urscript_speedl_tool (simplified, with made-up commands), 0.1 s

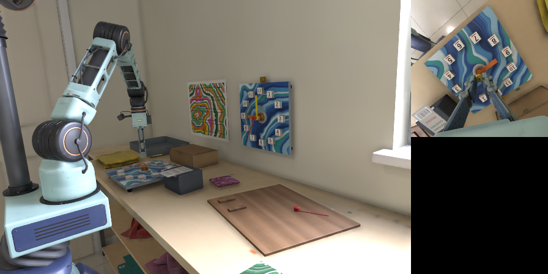R -299 288 1256, 0 100 0, -22 0 97, 16. Base. Camera 404, -1 18 98, 100 7 0

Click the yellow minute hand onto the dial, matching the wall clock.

speedl(in_tool([0.004, -0.002, 0.021, 0.00, 0.00, 0.00]), a=5)
rq_move(254)
set_base([0.000, 0.000, 0.00])
